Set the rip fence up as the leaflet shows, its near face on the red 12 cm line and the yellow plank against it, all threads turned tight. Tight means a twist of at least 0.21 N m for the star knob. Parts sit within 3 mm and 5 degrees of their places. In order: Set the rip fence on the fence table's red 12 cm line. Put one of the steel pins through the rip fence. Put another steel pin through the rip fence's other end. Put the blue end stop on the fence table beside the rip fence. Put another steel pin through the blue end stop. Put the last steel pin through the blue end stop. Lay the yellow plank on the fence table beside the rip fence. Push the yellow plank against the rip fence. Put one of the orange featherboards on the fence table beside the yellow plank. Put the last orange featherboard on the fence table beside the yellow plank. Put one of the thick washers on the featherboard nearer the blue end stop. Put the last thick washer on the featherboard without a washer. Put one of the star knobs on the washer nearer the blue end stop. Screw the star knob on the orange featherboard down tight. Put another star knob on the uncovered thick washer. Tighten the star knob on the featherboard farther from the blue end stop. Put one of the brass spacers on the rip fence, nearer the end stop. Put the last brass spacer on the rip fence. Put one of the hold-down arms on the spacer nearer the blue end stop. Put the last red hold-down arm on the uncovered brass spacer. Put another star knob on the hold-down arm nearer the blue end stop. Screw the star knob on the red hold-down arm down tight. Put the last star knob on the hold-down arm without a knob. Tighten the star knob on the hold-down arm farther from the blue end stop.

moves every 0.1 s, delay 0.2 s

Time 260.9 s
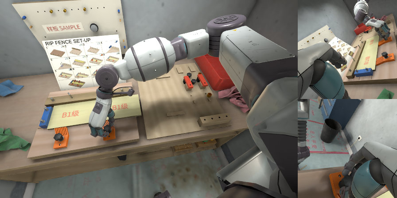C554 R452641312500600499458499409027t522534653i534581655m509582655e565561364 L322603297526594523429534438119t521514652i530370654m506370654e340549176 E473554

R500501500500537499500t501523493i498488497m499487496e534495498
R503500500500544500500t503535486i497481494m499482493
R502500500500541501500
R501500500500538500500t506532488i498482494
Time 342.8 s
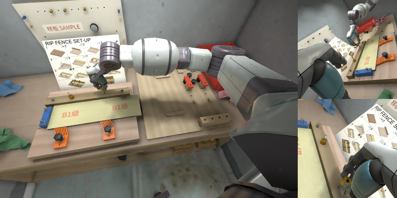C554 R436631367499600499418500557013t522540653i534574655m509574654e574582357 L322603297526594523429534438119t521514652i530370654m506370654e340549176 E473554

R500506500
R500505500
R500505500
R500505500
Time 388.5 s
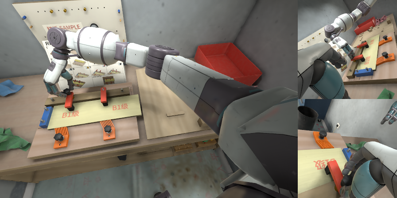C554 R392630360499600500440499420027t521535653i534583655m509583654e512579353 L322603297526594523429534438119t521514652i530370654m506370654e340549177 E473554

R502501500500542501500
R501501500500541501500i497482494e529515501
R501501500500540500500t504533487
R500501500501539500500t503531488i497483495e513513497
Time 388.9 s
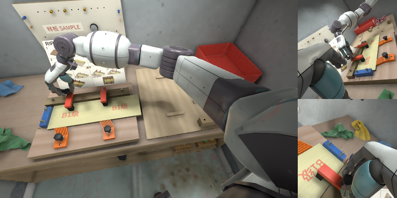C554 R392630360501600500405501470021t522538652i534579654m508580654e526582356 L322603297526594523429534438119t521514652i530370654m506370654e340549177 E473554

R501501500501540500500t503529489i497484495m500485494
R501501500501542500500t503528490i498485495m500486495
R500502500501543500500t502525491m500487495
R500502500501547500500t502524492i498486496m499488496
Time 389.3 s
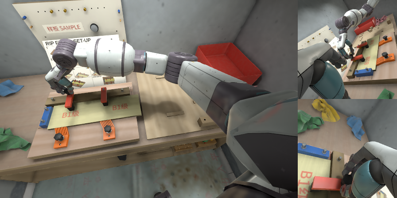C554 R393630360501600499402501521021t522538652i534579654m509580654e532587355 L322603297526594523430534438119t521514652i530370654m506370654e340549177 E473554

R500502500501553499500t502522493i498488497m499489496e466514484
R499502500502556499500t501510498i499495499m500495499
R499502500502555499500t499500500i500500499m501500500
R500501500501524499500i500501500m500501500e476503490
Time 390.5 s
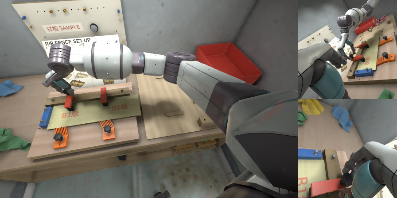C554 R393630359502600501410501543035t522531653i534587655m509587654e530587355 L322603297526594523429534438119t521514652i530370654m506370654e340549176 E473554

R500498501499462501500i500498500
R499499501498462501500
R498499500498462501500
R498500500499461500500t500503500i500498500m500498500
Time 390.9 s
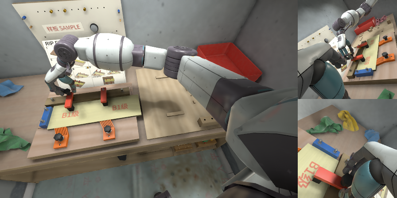C554 R393630360501600501402501479037t521529653i534587655m509587654e530582357 L322603297526594523429534438119t521514652i530370654m506370654e340549176 E473554

R498499500500458500500t500506500i500495500m500495500
R498499500500455500500i500495500e452485490
R499499500499467500500t500505500i500495500m500495500
R499499500499485499500t500505500i500495500m500495500
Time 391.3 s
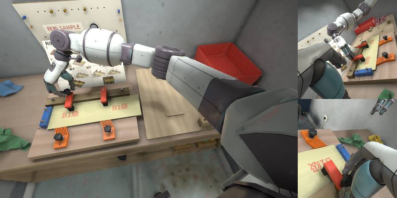C554 R393630360499600501431500428029t522534654i534583655m509583654e518581355 L322603297526594523429534438119t521514652i530370654m506370654e340549176 E473554

Rt500502499i500499500m500498500
Rt501516495i499492497m500494497
Rt502528490i498487495m499489495
Rt503529490i498486496m499488495
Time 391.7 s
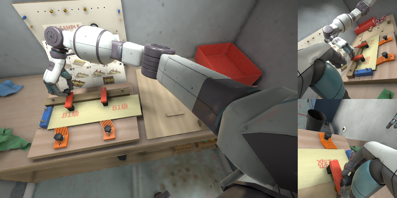C554 R392630360500600500448500414025t522535654i534580655m509580655e508577352 L322603297526594523429534438119t521514652i530370654m506370654e340549177 E473554

R500500500501506500500t503530489i498485495m499487494
R500500500501523500500
R500500500500537500500t503529490m500487495e540509511
R501500501500542500500t504528490i497486496m500488496
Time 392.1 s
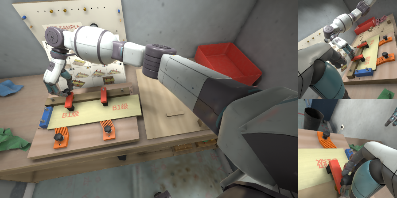C554 R392630360500600500445500416021t522538653i534579654m508579654e509578353 L322603297526594523430534438119t521514652i530370654m506370654e340549177 E473554

R501500501500542501500
R500501500500541501500t504526491i497487496e530518500
R500501499500539501500t504525492i497488496m499489496e521526493
R500501500501539500500t503524492
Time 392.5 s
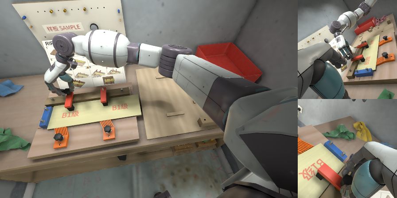C554 R392630360501600500406501467021t521538653i534579654m509580654e525581357 L322603297526594523430534438119t521514652i530370654m506370654e340549176 E473554

R500501500501539500500t503523493m500490496
R500501500501541500500i498489497
R500501500501542500500
R500501500501545500500
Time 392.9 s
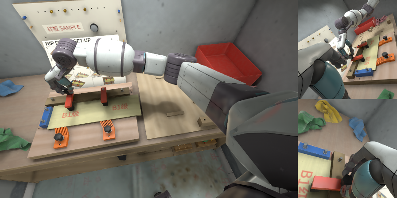C554 R392630360501600500403501524022t521537653i533579654m509580654e531588355 L322603297526594523430534438119t521514652i530370654m506370654e340549177 E473554

R500501500501551499500t503522493
R500501500501555499500t502513497i499494498m500494498
R499501499501556499500t500501500i500499500m500499500e450511477
R500501499501535498500t499500500i500501500m500501500
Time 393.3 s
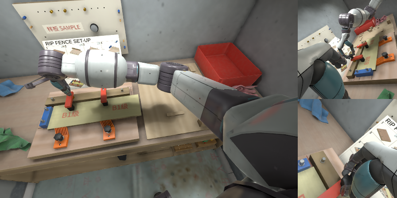C554 R392630360500600499442501582022t521537653i534579654m509580654e524595350 L322603297526594523429534438119t521514652i530370654m506370654e340549177 E473554

R500500500501492498500t500500499
R502500501501458499500t501500500i500501500m500501500
R503499501500445500500t500500499i500501500m500501500e545486523
R502499501500445500500t499497500i500505500m500505500e540479522
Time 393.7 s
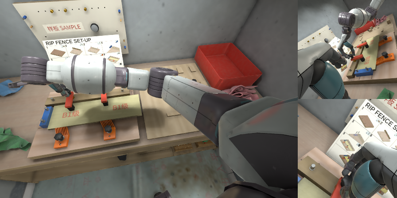C553 R392630359500600500461501592026t521534653i534581655m509581654e514598345 L322603297526594523430535438119t521514652i530370654m506370654e341549177 E473554

R500499501499450500500t499494500i499505500m500506500e530475520
R499500501498455501500t500495500i499505499m500503500
R500500501498458501500i500501500
R500498501498460501500t501500500
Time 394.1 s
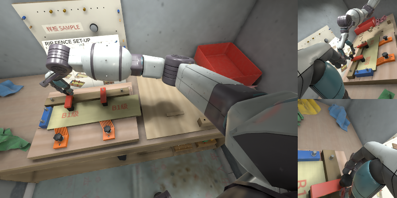C554 R392630359502600501412501547033t521532653i534585655m509586654e528590353 L322603297526594523429534438119t521514652i530370654m506370654e340549176 E473554

R500498501499461501500t501502500i501500500e493487504
R499499500499461501500t500505500i500497500m500496500e486484503
R499499501499461500500i500494500m500492500
R499500501499460500500t500504500i500491500m500496500
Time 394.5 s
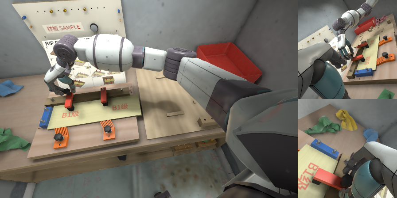C554 R392630360501600502402501482036t521531653i534587654m509586654e530584356 L322603297526594523429534438119t521514652i530370654m506370654e340549176 E473554

R498501500498457500500t500503500i500499500m500501500
R499500500499455499500t500503500i500502500
R499499500500478499500t501506499i499494499m500495499
R499499499500515499500t502520494i498486497m499487496e515500505
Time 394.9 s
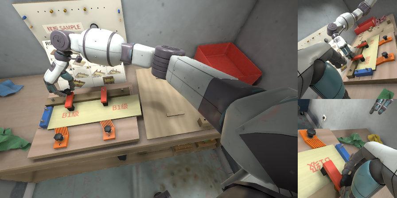C554 R392630360500600501430500429027t521535653i534583655m509583654e518580355 L322603297526594522429534438119t521514652i530370654m506370654e340549177 E473554

R502500500500538499500t503533487i498481494m499482493
R503500500500543501500t504534487i497482494
R502500499500542501500i497481494m499485494e535510505
R500500499500540501500t504531488i497482494e526515500
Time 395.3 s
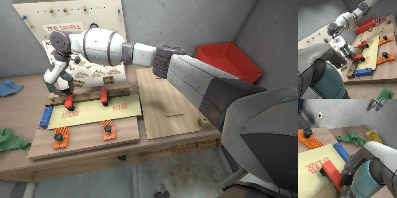C554 R392631360502600501416502446021t521538652i534580655m509578654e519580355 L322603297526594523430534438119t521514652i530370654m506370654e340549177 E473554

R499500499500539501500t504529490i498483495m499486495
R499500499500539501500t504527490i498484495m500488495
R500500499501540500500t504525492i498486496m500489496
R499500499501541500500t504522493i497487496m500490496
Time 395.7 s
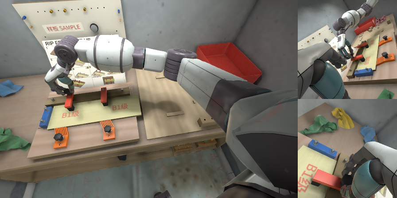C554 R393630360501600500400501502021t521537653i534579655m508578654e530585356 L322603297526594523430534438119t521514652i530370654m506370654e340549177 E473554

R499500499501542500500t503520494i498488497m500491497
R499500499501546500500t503519494i498489497m500492497
R498500499501550500500t503516495i498490497m500493497
R498501499501554499500t501508498i499496499m500497499
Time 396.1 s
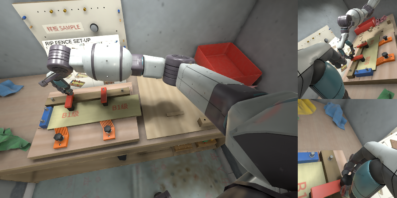C554 R393630360501600499420501559022t521537653i534579655m509578654e529589354 L322603297526594523429534438119t521514652i530370654m506370654e340549177 E473554

R498500499501554499500t500501500i500501500m499500500e449509477
R498500499502523499500t500501500m500501500
R499499499502479499500t501500500i500501500m500501500
R501499501501452499500i500501500m500501500e540488521
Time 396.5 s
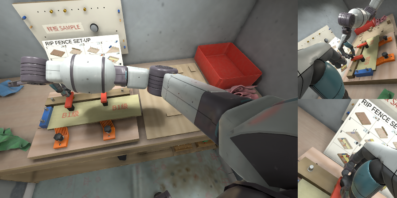C554 R392630359499600498480501598024t520535653i534580655m508579654e513596346 L322603297526594523429534438119t521514652i530370654m506370654e340549177 E473554

R503499502500445500500t500499500i500502500m500502500
R502499501499448501500t499495500i500506500m500506500e537479520
R500499500499453501500i499506499e527476518
R499498500499457501500t500497500
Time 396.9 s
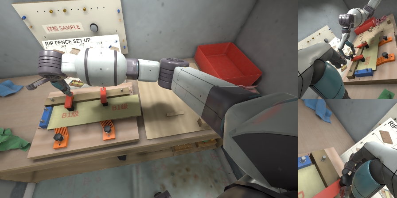C554 R392630359502600501424501565028t521534653i534584655m508581654e524592351 L322603297526594523429534438119t521514652i530370654m506370654e340549176 E473554

R499499501498460501500i499500500
R499498502498462501500
R500499501498462501500t500503500i500499500m501499500
R500500500499462501500t500505500i500497500m501496500
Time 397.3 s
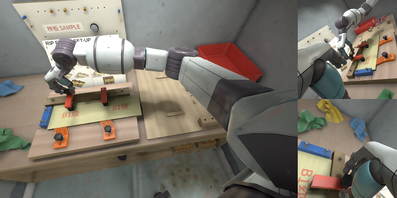C554 R393630360501600501400501508037t521530653i533588655m509586654e532583357 L322603297526594523430534438119t521514652i530370654m506370654e340549176 E473554

R498499501499462500500t500505500i500494500m500496500
R498499501499460499500t500504500i500495500m499500500
R498499500499457500500t500504500i500500499m500501500
R499500500499456500500t500504500m500502500e454486489
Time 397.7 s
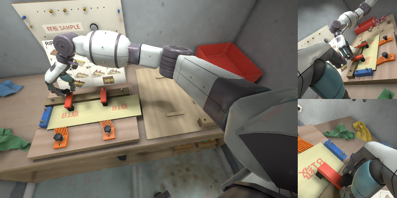C554 R392630360500600501412501453029t521535653i533584655m509583654e526581356 L322603297526594523429534438119t521514652i530370654m506370654e340549176 E473554

R500500499500482499500t501508498i500494499m500495499
R500500500500518499500t502521493i499486497m499488496
R502502499500539499500t504534486i498481495m499483493
R502501499500543500500t505534486i497482495e541505510
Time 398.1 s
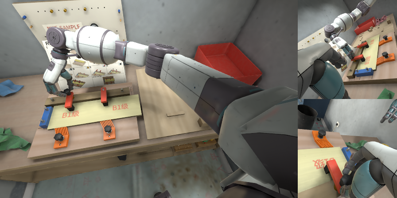C554 R392630360500600501439500421026t522537653i533583654m509583654e512578354 L322603297526594523429534438119t521514652i530370654m506370654e341549176 E473554

R501501499500542501500t506534486i497481494m500485494e534509505
R500501499500540501500i497480494e525524496
R500501499500540500500i497481494
R500501499501540500500t506531488m499486495e510516495
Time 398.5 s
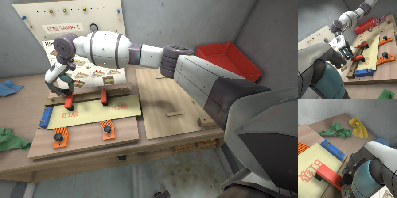C554 R392631360501600500403501475021t520540652i534581654m509580653e526581357 L322603297526594523429534438119t521514652i530370654m506370654e340549177 E473554

R500501499501540500500t506530488i497483495m499487495
R500502499501542500500t505528489i497484495m500488495
R499502500501544500500t505526490m500489496
R499502500501549500500t504526491i498485496
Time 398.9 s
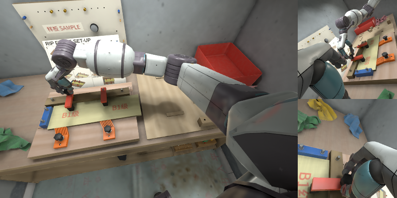C554 R392630360501600499403501525021t521539653i534581654m508580653e531589354 L322603297526594523429534438119t521514652i530370654m506370654e340549177 E473554

R499502500501554499500t503520494i498489497m500492497e462514483
R498502500502556499500t501507498i499496499m500498499
R498501500502549498500t500501500i500501500m500501500
R499501501502511499500t500501500e488499496
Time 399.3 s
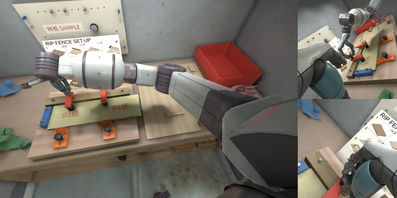C553 R392630359500600498452502588022t521538653i534581654m509579653e521596349 L322603297526594523429534438119t521514652i530370654m506370654e340549177 E473554

R500500502501469499500t500501500i500502500m500501500
R503499503500449500500t500500499m500501500
R503499502500445501500t499499499i500503500m500503500e543484521
R501498502500449501500t499495499i500505500m500506500e535475522
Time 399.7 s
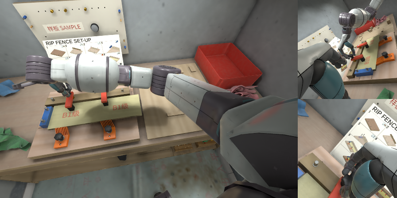C553 R392630359502600499450501586026t522536653i534583654m509581654e517597347 L322603297526594523430535438119t521514652i530370654m506370654e341549177 E473554

R499498501499454501500t500494500i499504500m500504500
R499499501498457501500m500502501e514482511
R499499501498459502500t501498501i500500501
R500498502499461502500i500498501
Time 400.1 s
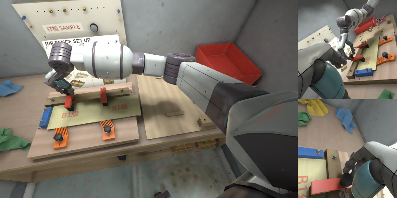C554 R393630359502600501408502538035t521532652i534588654m509586654e530588354 L322603297526594523429534438119t521514652i530370654m506370654e340549176 E473554

R500500501499462501500i500498500
R499499501499461500500
R498499500499461500500i500498499
R498499500499459500500t500504500i500499500m500496500
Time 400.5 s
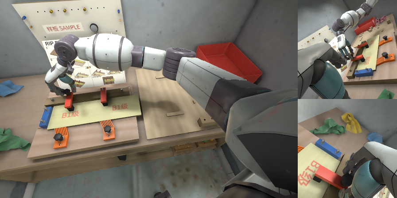C554 R393631360501600501404501473037t521529653i533587655m509586654e529584356 L322603297526594523429534438119t521514652i530370654m506370654e340549176 E473554

R498499500499456499500t500505500m500495500
R498498500499460499500t500505500m500495500
R499499499499476499500t500504500m501501500e471488494
Rt500504500
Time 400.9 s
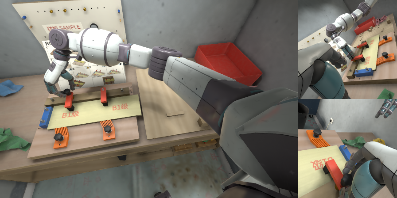C554 R392630360500600501437500422031t522533653i533586655m509583655e515581353 L322603297526594523429534438119t521514652i530370654m506370654e340549176 E473554

Rt500502500i500498500m500499500
Rt501514496i499491498m499490497
Rt503527490i499485496m499484494
R499500500500501500500t503528489i499487496m499484493
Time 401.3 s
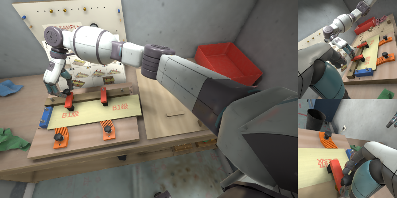C554 R392630360500600500448500415027t522537653i533585655m509583655e508578352 L322603297526594523429534438119t521514652i530370654m506370654e340549176 E473554

R499500500500514500500t502524492i499489497m499485495
R499501500501532500500t502524492
R500501500501542501500t502529489i498487496m500484494
R500501500500542501500t502532487i497486495m500484493
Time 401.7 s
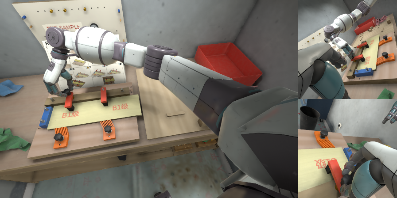C554 R392630360501600500436501423021t523539653i534581654m508580654e510579353 L322603297526594523430534438119t521514652i530370654m506370654e341549176 E473554

R499502500500540501500t502533487i497485496m500483493
R499501500500539501500t502532487i498486496
R499501500500539501500t502531488m499484494
R499502500500539501500t502530488i498487496m499485494
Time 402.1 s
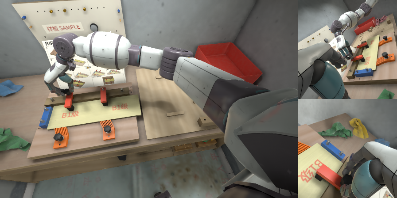C554 R392630360501600500403501474021t522539653i534580654m509580654e526583356 L322603297526594523429534438119t521514652i530370654m506370654e340549176 E473554

R499502500501539501500t502529489i497488496
R499502499501540500500t502527490i498489497m499486494
R499502500501541499500t501526491
R499502500501545499500i498489497m500487495
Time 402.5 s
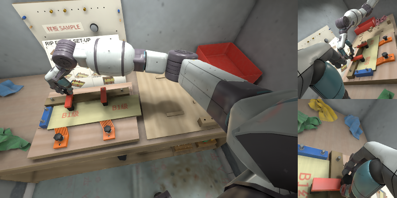C554 R392630359500600499405500531021t522539653i534580654m509580654e531586356 L322603297526594523429534438119t521514652i530370654m506370654e340549177 E473554

R499502501501550499500t501523492i498490497m500488495
R499502500501554499500t501511497i499496499m500494498
R499502500501555499500t501500500i501500500m499500500
R500501500502523498500i500501500e476502489
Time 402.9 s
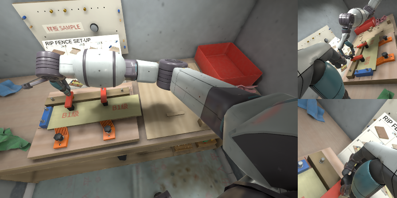C554 R392630359499600498447501585021t522539653i534581654m509580654e523592351 L322603297526594523429534438119t521514652i530370654m506370654e340549177 E473554

R500500500502479498500t500501500m500501500
R502499502501453499500t500500499i500501500m500501500e541486521
R504501502500446500500t499500499i500502500m500502500
R503500502499448500500t499495499i500505500m500505499e538480520
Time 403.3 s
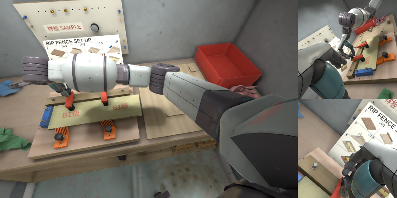C553 R392630359501600500456500590026t523536653i534581654m508582655e516595347 L322603297526594523430535438119t521514652i530370654m506370654e341549177 E473554

R500500501499453501500t498494500i500505500m501504500e527476518
R499499501499457501500i500504500m501502500
R499500501499460501500t500498501i500501501
R500500501498461500500
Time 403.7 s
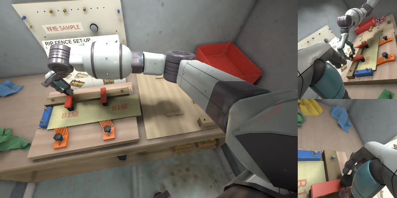C554 R392630359501600501411500545034t522532652i534586654m508586654e529586355 L322603297526594523429534438119t521514652i530370654m506370654e340549176 E473554

R501500501498462500500t500501500m500499500
R500499501499461501500t500505500i499496500m500496500
R499500500499461500500t500505500i499493499m500495500
R498500500499460500500t500504500m500495500
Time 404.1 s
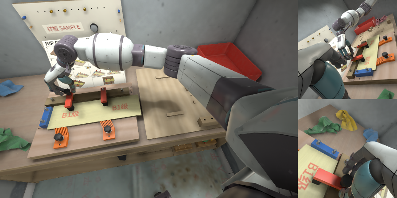C554 R392630360501600501402501482036t521530653i534587655m509586654e530581357 L322603297526594523429534438119t521514652i530370654m506370654e340549176 E473554

R498500500499457500500t500504500i500499500m500501500
R499500500499455499500e452486489
R500499499500478499500t500504500
R499500499500515499500t500507498i500495499m500495499
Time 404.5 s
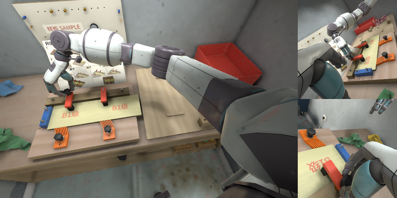C554 R392631360499600501430500428027t522535653i533583655m509583654e518580355 L322603297526594522429534438119t521514652i530370654m506370654e340549177 E473554

R502502500500538499500t501522493i499488497m500488496
R502500499500542501500t504534486i498483494m499482493
R501500498500541501500t506534486i497482494
R500500498500540501500t506534487i497481494m499483493e526520498
